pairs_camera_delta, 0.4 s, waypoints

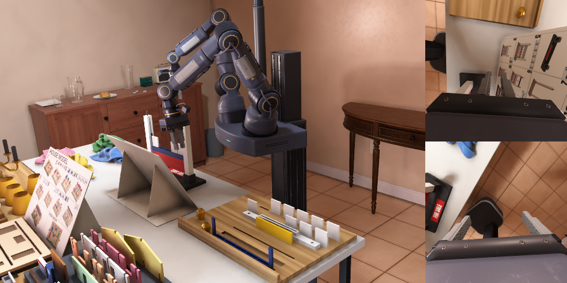R -189 -228 2293, 7 95 29, 19 -30 94, 110. L -133 18 1696, 19 97 15, -75 24 -61, 20. Base. Camera 737, -7 -95 -29

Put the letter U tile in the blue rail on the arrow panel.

R: position x=+0 y=+0 z=+0 rotation rx=+0.1 ry=+0.0 rz=+0.1 | L: position x=+99 y=+46 z=-107 rotation rx=+1.8 ry=-0.2 rz=+1.7 | base forward=+0 left=+0 turn_left=+0.0
